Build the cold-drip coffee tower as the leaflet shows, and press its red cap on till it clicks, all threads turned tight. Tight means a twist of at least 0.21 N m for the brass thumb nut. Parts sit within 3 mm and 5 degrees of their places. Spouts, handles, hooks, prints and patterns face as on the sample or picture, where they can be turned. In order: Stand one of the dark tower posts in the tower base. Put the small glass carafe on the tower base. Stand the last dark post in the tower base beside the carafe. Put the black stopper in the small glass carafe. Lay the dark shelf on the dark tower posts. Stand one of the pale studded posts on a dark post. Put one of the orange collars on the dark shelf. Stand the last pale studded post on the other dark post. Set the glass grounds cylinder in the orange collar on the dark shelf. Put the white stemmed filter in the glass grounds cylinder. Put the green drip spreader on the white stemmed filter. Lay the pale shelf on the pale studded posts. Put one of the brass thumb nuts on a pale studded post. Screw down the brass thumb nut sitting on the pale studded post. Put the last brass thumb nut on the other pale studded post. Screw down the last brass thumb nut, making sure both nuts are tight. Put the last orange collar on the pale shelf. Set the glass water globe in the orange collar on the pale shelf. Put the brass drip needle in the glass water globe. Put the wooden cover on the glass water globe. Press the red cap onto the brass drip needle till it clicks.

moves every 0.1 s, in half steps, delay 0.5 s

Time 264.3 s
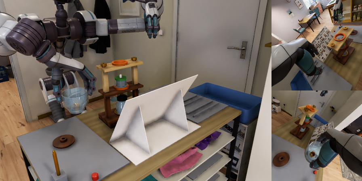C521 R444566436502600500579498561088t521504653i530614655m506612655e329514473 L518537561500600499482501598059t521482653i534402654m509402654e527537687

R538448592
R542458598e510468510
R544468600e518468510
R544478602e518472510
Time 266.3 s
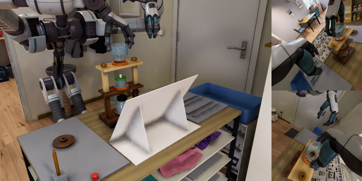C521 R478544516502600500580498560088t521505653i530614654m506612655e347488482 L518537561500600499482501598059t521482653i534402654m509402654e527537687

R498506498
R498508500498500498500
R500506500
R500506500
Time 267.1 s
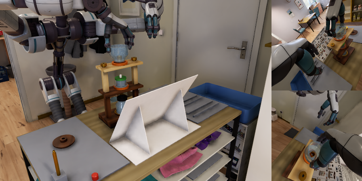C521 R478546516503600500580498560088t521505653i530614654m506612655e346489482 L518537561500600499482501598059t521482653i534402654m509402654e527537687

R500510500
R500510500
R500508500
R498508500
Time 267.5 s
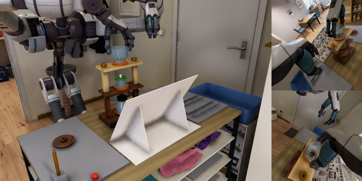C521 R478548516503600500580498560088t521505653i530614654m506612655e346490481 L518537561500600499482501598059t521482653i534402654m509402654e527537687

hold
Rt501522500i499485501
hold
hold
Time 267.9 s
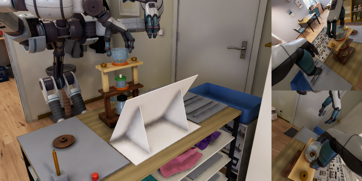C521 R478550516503600500580498560088t521505653i530614654m506612655e346491481 L518537561500600499482501598059t521482653i534402654m509402654e527537687

R502504500500498500500t500512501i500492501m500496500
R500502500500496500500t500501500i500499500m500499500
R500502500t500500499i500501500m500501500
Rt501500500i500501500m500501500
Rt500500501i500501500m500501500
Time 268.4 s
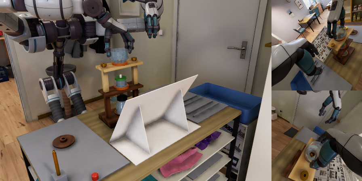C521 R478550516503600500580497560088t521504653i530614655m506612655e346491481 L518537561500600499482501598059t521482653i534402654m509402654e527537687

R500498500t500500501i500501500m500502500
R500480500500502500500t500497500i500505500m500505500
R498456496500504500500t500498500i500498500m500498500
R492436480i500493500m500493500
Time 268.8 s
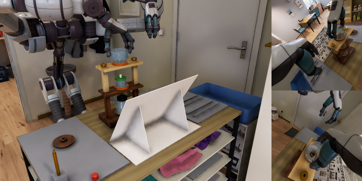C521 R478551516504600500579497562092t521502653i530615655m506613655e346491481 L518537561500600499482501598059t521482653i534402654m509402654e527537687

R484430458500502500500t500499500i500489500m500489500
R472444430500506500500t500499500i500490500m500489500
R464464406500508500500i500490500m500489500e460500496
R460484394500510502500i500489500m500489500e460506494
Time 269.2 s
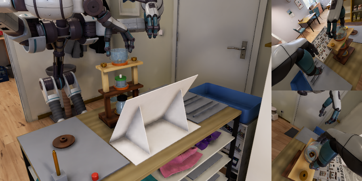C521 R478548516503600500579497561097t522500654i530618655m506617655e346491481 L518537561500600499482501598059t521482653i534402654m509402654e527537687

R460492394500510502500t500499500i500489500m500489500e460514492
R460498396500512502500i500489500m500489500e462516492
R458502394500512502500t500499500i500489500m500489500e466518492
R460504396500512502500i500489500m500489500e470516494
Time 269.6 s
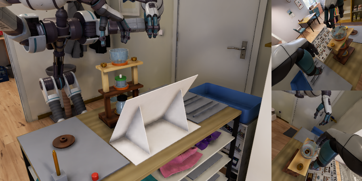C521 R472535503504600499582497558084t521499654i530604655m506602655e339488481 L518537561500600499482501598059t521482653i534402654m509402654e527537687

R460506394498512500500t500499500i500494500m500494500e474516494
R460506394498512500500i500494500m500496500e480514494
R460508394498512502500t500504500i500497499m500499499
R460510396500512502500t500513501i500493498m500496498
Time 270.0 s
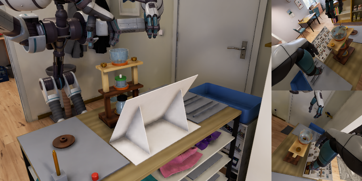C521 R464534480503600500586498551071t521498654i530590655m506588655e331491479 L518537561500600499482501598059t521482653i534402654m509402654e527537687

R460514396500512502500t500501500i500499500m500499500
R460518396498512500500t500500499
R460522398498512500500t500501499
R460532400498512502500t500507499
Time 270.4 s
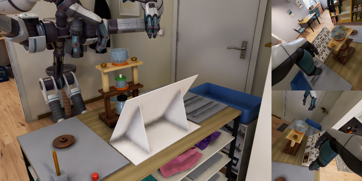C521 R455535458502600500590498543063t521498654i530581655m506581655e327495478 L518537561500600499482501598059t521482653i534402654m509402654e527537687

R464538402498510502500t500510500
R466548406498510502500t500510500e512524494
R466556410500512502500t500511500e514524494
R468568416500512500500t500511500
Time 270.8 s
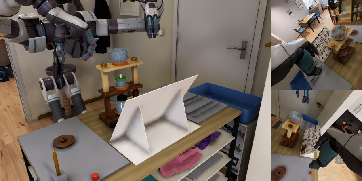C521 R446539436502600500594498535057t521503653i530580654m506580654e326500476 L518537561500600499482501598059t521482653i534402654m509402654e527537687

R472578424498512500500t500511500
R474588434498512502500t500511500
R478594444498512502500t500512500
R484602456498512500500t500503500i500499500
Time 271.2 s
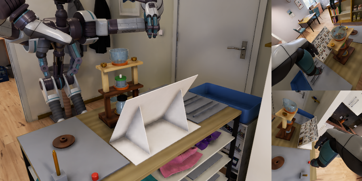C521 R439548416501600500596499528045t522515653i530580655m506580654e328506475 L518537561500600499482501598059t521482653i534402654m509402654e527537687

R488606468498512500500t500509498i500493498m500497499
R492606478498508500500t500501500i500501500m500501500
R494602486498506500500t500504500i500502500m500501500
R498582492t500505500i500499500m500499500
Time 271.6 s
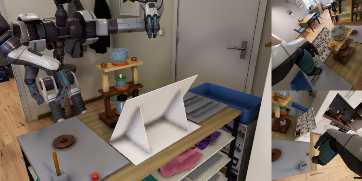C521 R433566401501600500598499519031t522529653i530580655m506580654e331515473 L518537561500600499482501598059t521482653i534402654m509402654e527537687

R498558496t501513497i500491498m500495499e502520498
R500530500t500500501i500501500m500501500
Rt499496501i500505501
hold
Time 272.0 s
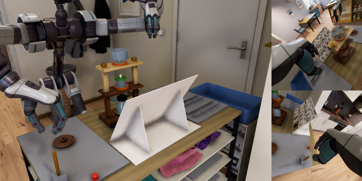C521 R431586396501600500599500513025t522534653i530578654m506579654e331523472 L518537561500600499482501598059t521482653i534402654m509402654e527537687

hold
R500516500
R500532502
R500544502
